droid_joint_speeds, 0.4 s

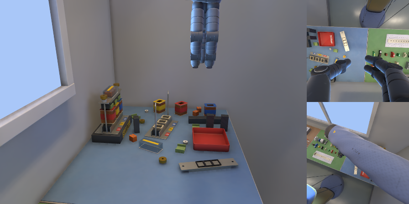R joints 128 47 -127 133 -68 14 78, 572 -257 1232, 0 1 -100, -5 100 1, 37, tips 0 -31 177, 15 29 178, -15 29 178. Torso joints 899. Base. Camera 562 317 1322, 20 -92 -34, -98 -21 -1

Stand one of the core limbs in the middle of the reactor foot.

[-0.11, 0.41, -0.18, -0.03, -0.08, -0.28, -0.46, 0.75, 0.000, 0.000, 0.000, 0.000, 0.000, 0.000, 0.000, 0.000, 0.000, -0.001, 0.000, 0.000, 0.000]
